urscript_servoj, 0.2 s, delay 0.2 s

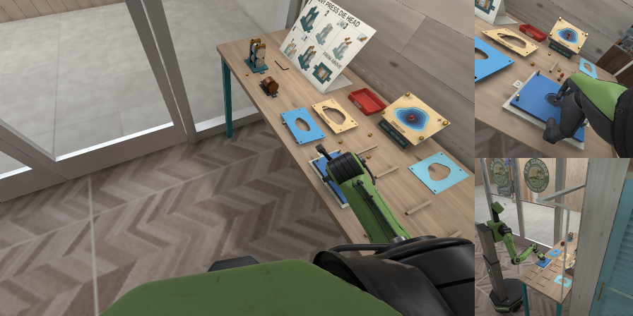R joints -11 36 118 -93 87, 392 -391 44, 13 6 -99, 29 -96 -2, 29, tips 16 17 107, 16 77 108, 6 43 73, -10 40 65. Torso joints 796. Base. Head -8 58. Camera 118 -10 677, 53 -7 -85, -14 -99 0
servoj([-0.1890, 0.6243, 2.0540, -1.6227, 1.5260])
rq_move(179)
set_thumb([0.016, 0.017, 0.107])
set_index([0.016, 0.077, 0.108])
set_middle([0.006, 0.043, 0.073])
set_ring([-0.010, 0.040, 0.065])
set_torso([0.796])
set_base([0.000, 0.000, 0.0000])
set_head([-0.1410, 1.0106])

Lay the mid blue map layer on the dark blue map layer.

servoj([-0.1684, 0.6412, 2.1059, -1.7004, 1.5228])
set_thumb([0.016, 0.016, 0.107])
set_middle([0.006, 0.043, 0.074])
set_base([0.000, 0.000, 0.0002])
